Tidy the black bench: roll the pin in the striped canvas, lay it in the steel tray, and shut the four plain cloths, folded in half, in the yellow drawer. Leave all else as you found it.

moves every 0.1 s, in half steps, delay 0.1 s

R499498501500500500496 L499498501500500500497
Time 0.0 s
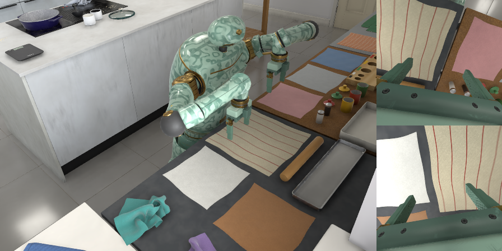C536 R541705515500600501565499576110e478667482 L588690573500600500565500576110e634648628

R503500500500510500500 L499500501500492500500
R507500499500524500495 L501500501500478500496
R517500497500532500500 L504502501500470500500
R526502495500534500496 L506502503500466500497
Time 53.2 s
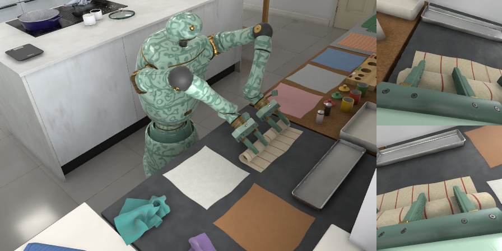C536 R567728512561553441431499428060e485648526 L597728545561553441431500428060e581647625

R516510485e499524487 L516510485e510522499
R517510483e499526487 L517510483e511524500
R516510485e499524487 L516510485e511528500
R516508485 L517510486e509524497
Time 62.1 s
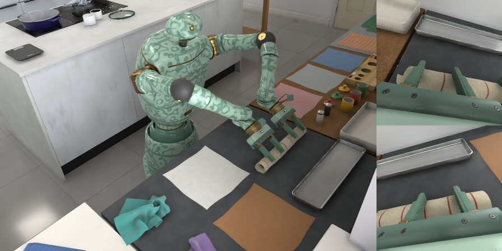C536 R581727499561553441431500428060e487658522 L611727532561552441431500428060e585658624

R516514485 L516516487
R516512485 L516514487
R516510485 L516514487
R514510486 L514514486
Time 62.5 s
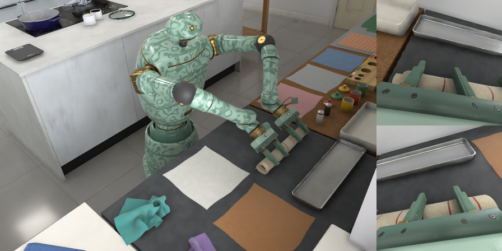C536 R584729495561553441431500428060e488662523 L614729528561553441430500428059e584660622

R510502490 L510506490
R504494496 L503498497
R501482499500500500500 L500486500
R499474499 L500476500
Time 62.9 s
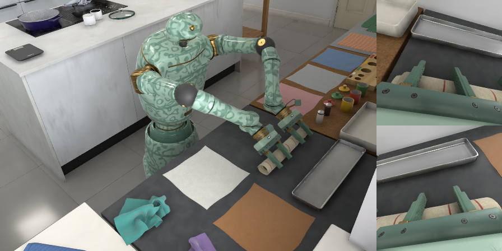C536 R587730493561553442431500428060e490664523 L616730526561553441430500428060e584662621

R493468504e494472503 L494468506
R487468513 L487466513
R484468515 L484468515
R484474515 L484474515
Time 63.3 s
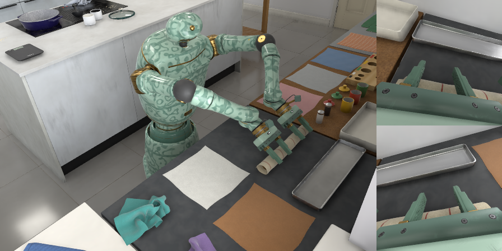C536 R586724494561553442431500428060e488659523 L615724527561553441430500428060e584658623

R490486510 L489486508
hold
hold
hold
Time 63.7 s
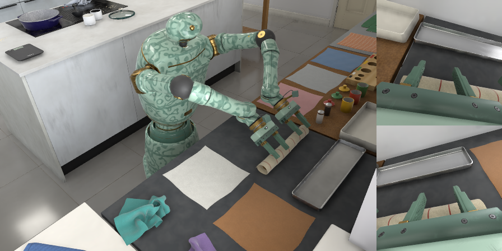C536 R583720496561553441431500428060e486655523 L613720529561553441430500428060e584655625

hold
R494500506498488510500 L497500500510510496500
R489502511500478520500 L494500497520520492500
R477498517501474524500e469488483 L490496496523524489500e500494503
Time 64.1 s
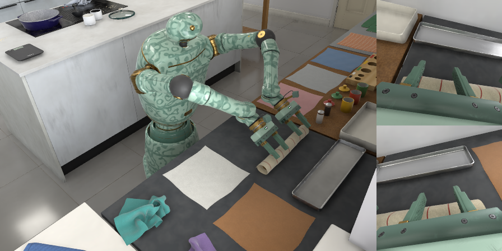C536 R583721496562556445435496424060e486655523 L613721529559555441427505432060e584654625

R469496522501472524500e461490477 L487496496523526489500e506500509
R459496526500472523500e455488477 L486496494523526492500e506502506
R452496531500472523500e454484478 L485494493523524492503e500500500
R442494535500472525500e448488478 L480492491523524489500e501504499
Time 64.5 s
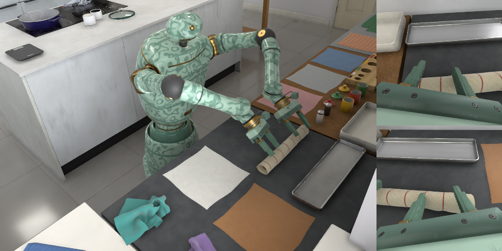C536 R576720501561567457453487413060e478652519 L611720528552561440417521448060e584654626

R435494539500472525500e446486480 L479494490523526489500e500506494
R432492542501472524500e442486481 L479494490524526490500e493498490
R425490543501472524500e444484485 L477490488523526489500e489494489
R420488545500472525500 L475490488523526489500e486492486
